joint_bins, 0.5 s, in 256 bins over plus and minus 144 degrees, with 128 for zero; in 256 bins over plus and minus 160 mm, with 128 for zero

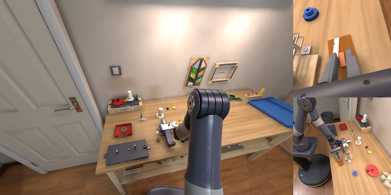R joints -3 43 113 -98 45 -30, 488 -129 842, 41 -67 -62, -85 -52 0, 17. Torso joints 460. Base. Camera 28 166 1501, 80 12 -59, 14 -99 0

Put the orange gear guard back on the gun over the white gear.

128 126 128 130 128 126 0 128 128 128 128
